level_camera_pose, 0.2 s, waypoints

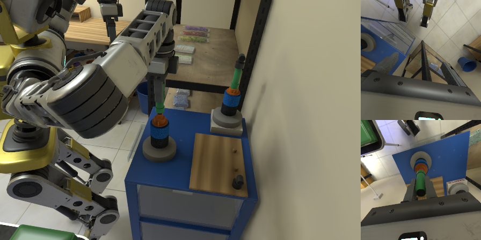R -35 338 542, 0 100 0, 16 0 99, 21. L -229 289 828, 0 100 0, -34 0 94, 110. Base. Camera 558, 4 61 79, 100 -6 0
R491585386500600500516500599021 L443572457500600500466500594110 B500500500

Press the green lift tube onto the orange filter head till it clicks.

R491587386500600500516500599000
